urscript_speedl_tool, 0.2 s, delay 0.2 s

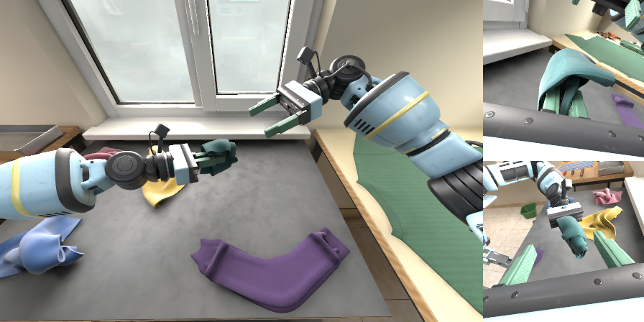R 47 191 346, -89 36 -28, -31 -2 95, 90. L -60 294 331, 88 18 43, 45 -9 -89, 11. Base. Head 0 43. Camera 608, 0 68 73, 100 0 0

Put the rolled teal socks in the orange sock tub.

speedl(in_tool([0.012, 0.014, 0.020, 0.23, -0.58, -0.11]), a=5) # right
rq_move(47) # right
speedl(in_tool([0.000, 0.000, 0.000, 0.00, 0.00, 0.00]), a=5) # left
rq_move(240) # left
set_base([0.000, 0.000, 0.00])
set_head([0.00, 0.00])
